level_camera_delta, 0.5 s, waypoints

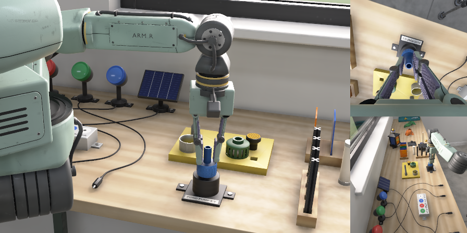R 78 480 923, 0 100 0, -100 0 2, 22. Base. Camera 576, 1 40 92, 100 -2 0

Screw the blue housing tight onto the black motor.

R500499500500501500485 B500500500
